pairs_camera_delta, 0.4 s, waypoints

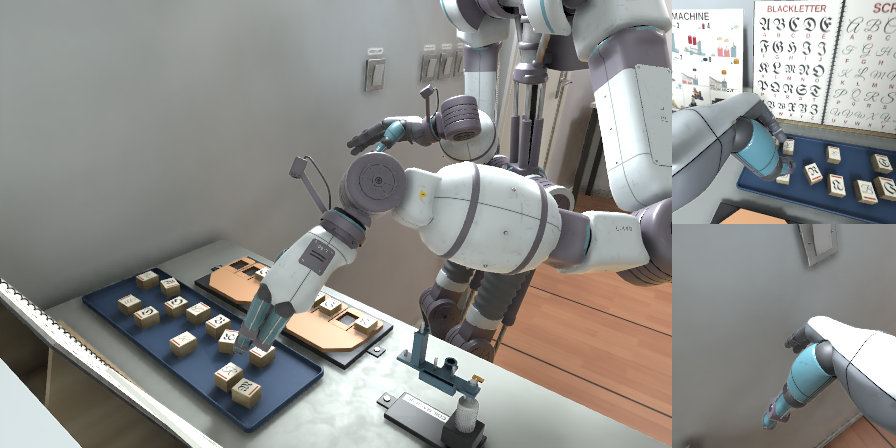R 63 -175 1199, -83 56 7, -20 -41 89, 119, tips 21 -14 152, 30 130 154, 6 130 155. L -112 143 653, -53 72 44, 22 -39 89, 17, tips 22 -32 153, 23 -85 155, 9 -54 93. Base. Camera 474, 4 -91 -41

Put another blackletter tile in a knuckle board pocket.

R: position x=+0 y=+0 z=+0 rotation rx=+0.0 ry=+0.1 rz=+0.0 thumb thumb_x=+0 thumb_y=+0 thumb_z=+0 index index_x=+0 index_y=+0 index_z=+0 | L: position x=+3 y=+33 z=-45 rotation rx=-1.4 ry=+15.5 rz=+3.4 grip=-1 thumb thumb_x=+0 thumb_y=-1 thumb_z=+1 index index_x=+0 index_y=+0 index_z=+0 middle middle_x=+0 middle_y=+0 middle_z=+0 | base forward=+0 left=+0 turn_left=+0.0
